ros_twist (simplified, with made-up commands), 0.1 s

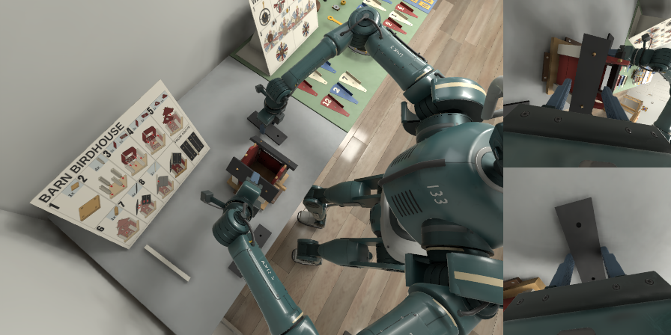R 481 -234 15, 0 0 -100, -49 -87 0, 50. L 498 66 160, -10 -72 -69, -29 -64 71, 58. Base. Camera 512 286 819, -1 -38 -92, -97 -22 10

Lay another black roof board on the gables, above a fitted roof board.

right_twist: {linear: {x: 0.000, y: 0.000, z: 0.070}, angular: {x: 0.00, y: 0.00, z: 0.00}}
right_gripper: {position: 0.040}
left_twist: {linear: {x: 0.037, y: 0.045, z: 0.021}, angular: {x: 0.09, y: -0.25, z: -0.26}}
left_gripper: {position: 0.063}
cmd_vel: {linear: {x: 0.000, y: 0.000}, angular: {z: 0.00}}
